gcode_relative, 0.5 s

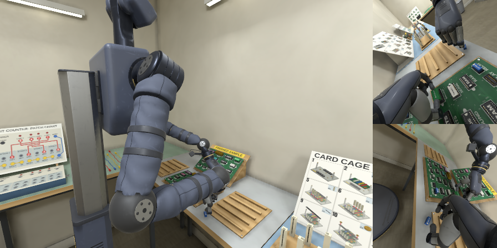R 281 -203 30, 0 0 -100, 51 86 0, 17, tips 17 24 106, 17 69 107, 7 44 74, -10 40 66, -22 39 59. L 446 -95 28, 0 0 -100, 0 100 0, 15, tips 17 -25 107, 17 -66 108, 7 -45 63, -10 -42 56, -22 -42 51. Base. Camera -169 -650 506, 60 78 -18, 79 -61 0

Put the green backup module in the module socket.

T1 G91 G1 X-1.7 Y-0.7 Z-14.5 A0.0 B0.0 C-1.0 S17.4
T2 G91 G1 X-1.3 Y0.9 Z-4.6 A0.0 B0.0 C0.0 S0.2
